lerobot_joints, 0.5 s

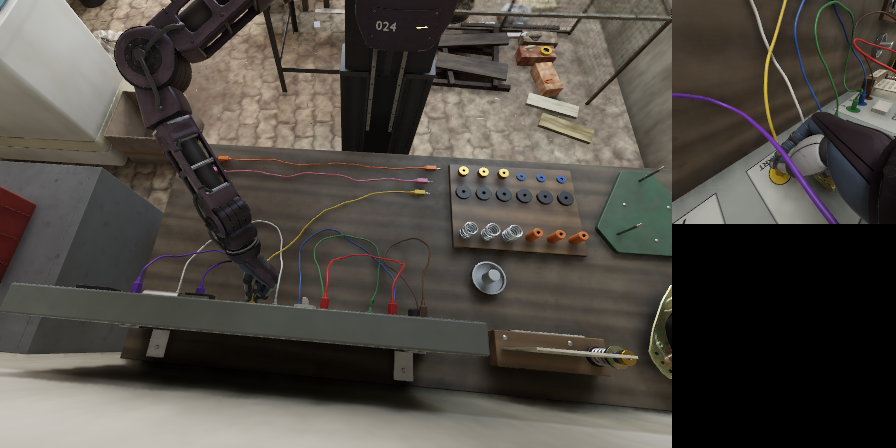R joints 72 53 -109 85 55 -19 -60, 573 -266 66, 74 -33 -59, -1 87 -50, 0, tips 16 33 105, 15 46 106, 5 38 54, -8 34 49, -18 34 44. Torso joints 788. Base. Camera 651 -64 739, -36 -6 -93, -9 100 -3
{"j1.pos": 72.1, "j2.pos": 52.7, "j3.pos": -108.9, "j4.pos": 84.7, "j5.pos": 55.1, "j6.pos": -19.5, "j7.pos": -59.8, "grip.pos": 0, "thumb_x.pos": 15.6, "thumb_y.pos": 33.5, "thumb_z.pos": 105.0, "index_x.pos": 14.7, "index_y.pos": 46.3, "index_z.pos": 106.3, "middle_x.pos": 5.1, "middle_y.pos": 37.6, "middle_z.pos": 53.9, "ring_x.pos": -8.1, "ring_y.pos": 34.0, "ring_z.pos": 49.0, "little_x.pos": -18.1, "little_y.pos": 33.6, "little_z.pos": 44.2, "t1.pos": 788.3, "forward.pos": 0.0, "left.pos": 0.0, "turn_left.pos": 0.0}

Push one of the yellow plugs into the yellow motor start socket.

{"j1.pos": 70.3, "j2.pos": 54.3, "j3.pos": -106.4, "j4.pos": 87.4, "j5.pos": 50.4, "j6.pos": -20.7, "j7.pos": -56.9, "grip.pos": 0, "thumb_x.pos": 13.0, "thumb_y.pos": 43.6, "thumb_z.pos": 101.5, "index_x.pos": 14.7, "index_y.pos": 36.3, "index_z.pos": 102.4, "middle_x.pos": 5.1, "middle_y.pos": 37.8, "middle_z.pos": 53.6, "ring_x.pos": -8.1, "ring_y.pos": 35.2, "ring_z.pos": 47.9, "little_x.pos": -18.1, "little_y.pos": 34.8, "little_z.pos": 44.1, "t1.pos": 788.5, "forward.pos": 0.3, "left.pos": 0.0, "turn_left.pos": 0.0}
